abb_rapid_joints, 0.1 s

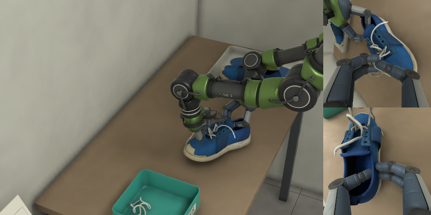R joints -11 8 57 56 -81 12, 487 16 55, 37 55 -75, 82 -57 -1, 1, tips 0 -11 128, 12 6 129, -12 8 131. L joints 0 17 65 1 -93 -84, 527 128 117, -8 -66 -75, -21 74 -63, 0, tips 0 4 129, 12 -4 132, -12 -1 130. Torso joints 822. Base. Camera 23 1437 1213, 37 -72 -59, -89 -45 -1
T_ROB_R: MoveAbsJ [-10.9,8.4,57.1,55.7,-81.2,12.3], vmax, fine, tool0;
T_ROB_R: g_MoveTo 0.9;
T_ROB_R: Set_thumb [0.0,-11.2,127.9];
T_ROB_R: Set_index [11.5,5.7,129.1];
T_ROB_R: Set_middle [-11.5,7.8,131.0];
T_ROB_L: MoveAbsJ [0.1,17.0,64.6,1.5,-93.1,-84.1], vmax, fine, tool0;
T_ROB_L: g_MoveTo 0.0;
T_ROB_L: Set_thumb [0.0,4.2,129.2];
T_ROB_L: Set_index [11.5,-3.9,131.9];
T_ROB_L: Set_middle [-11.5,-1.2,129.8];
Set_torso [822.4];
Set_base [0.0,0.0,0.0];

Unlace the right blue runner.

T_ROB_R: MoveAbsJ [-10.7,8.2,55.9,55.7,-80.4,10.2], vmax, fine, tool0;
T_ROB_R: g_MoveTo 0.0;
T_ROB_R: Set_thumb [0.0,4.1,117.6];
T_ROB_R: Set_index [11.5,-4.7,123.6];
T_ROB_R: Set_middle [-11.5,-6.3,122.2];
T_ROB_L: MoveAbsJ [0.1,17.1,64.5,1.5,-93.1,-84.0], vmax, fine, tool0;
T_ROB_L: Set_thumb [0.0,10.2,126.7];
T_ROB_L: Set_index [11.5,-9.4,129.4];
T_ROB_L: Set_middle [-11.5,-11.3,129.3];
Set_base [0.0,-0.1,0.0];
